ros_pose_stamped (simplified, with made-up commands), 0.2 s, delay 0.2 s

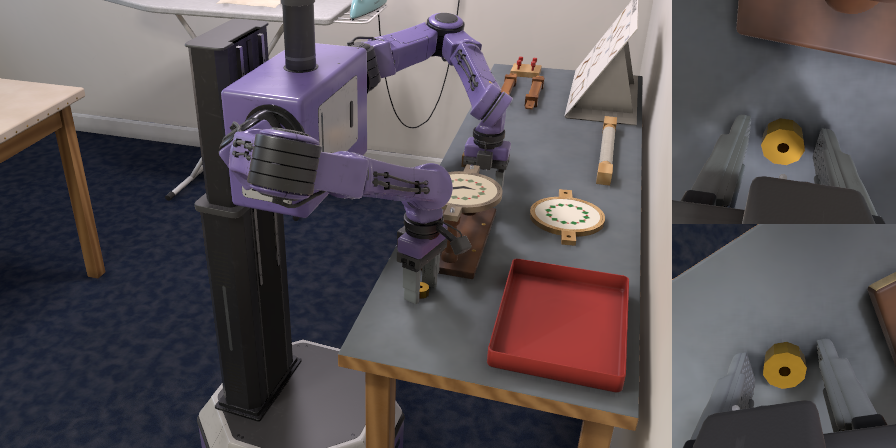R 365 -184 794, 0 0 -100, 26 97 0, 52. L 386 233 795, 0 0 -100, -100 -6 0, 52. Base. Camera 682 -1299 1598, -35 79 -50, 92 39 -2
right_pose: {position: {x: 0.3646, y: -0.1837, z: 0.7944}, orientation: {x: -0.130, y: -0.991, z: 0.000, w: 0.001}}
right_gripper: {position: 0.0518}
left_pose: {position: {x: 0.3862, y: 0.2327, z: 0.7946}, orientation: {x: -0.727, y: 0.686, z: 0.002, w: 0.001}}
left_gripper: {position: 0.0518}
base: {forward: 0.0000, left: 0.0000, turn_left: 0.000}

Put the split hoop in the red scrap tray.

right_pose: {position: {x: 0.3651, y: -0.1836, z: 0.8344}, orientation: {x: -0.178, y: -0.984, z: 0.000, w: 0.001}}
left_pose: {position: {x: 0.3912, y: 0.2346, z: 0.8353}, orientation: {x: -0.730, y: 0.683, z: 0.002, w: 0.001}}
